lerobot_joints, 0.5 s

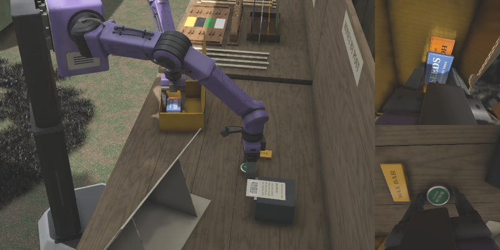R joints 105 48 17 65 -28 -52 21, 511 -523 18, 0 1 -100, -32 -95 0, 74. L joints 99 -9 49 89 -62 -57 -3, 385 -74 30, 0 0 -100, -95 32 0, 64. Torso joints 813. Base. Camera -69 -1600 1011, 26 78 -56, 95 -32 0
{"right_j1.pos": 104.5, "right_j2.pos": 48.2, "right_j3.pos": 17.4, "right_j4.pos": 65.1, "right_j5.pos": -28.2, "right_j6.pos": -51.7, "right_j7.pos": 20.8, "right_grip.pos": 78, "left_j1.pos": 98.9, "left_j2.pos": -8.5, "left_j3.pos": 49.4, "left_j4.pos": 89.0, "left_j5.pos": -62.4, "left_j6.pos": -57.4, "left_j7.pos": -3.4, "left_grip.pos": 68, "t1.pos": 813.0, "forward.pos": 0.0, "left.pos": 0.0, "turn_left.pos": 0.0}

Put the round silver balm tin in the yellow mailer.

{"right_j1.pos": 104.6, "right_j2.pos": 48.3, "right_j3.pos": 17.3, "right_j4.pos": 65.4, "right_j5.pos": -28.3, "right_j6.pos": -51.4, "right_j7.pos": 20.8, "right_grip.pos": 68, "left_j1.pos": 98.9, "left_j2.pos": -8.5, "left_j3.pos": 49.5, "left_j4.pos": 89.0, "left_j5.pos": -62.4, "left_j6.pos": -57.5, "left_j7.pos": -3.4, "left_grip.pos": 68, "t1.pos": 813.0, "forward.pos": -0.2, "left.pos": 0.0, "turn_left.pos": 0.0}
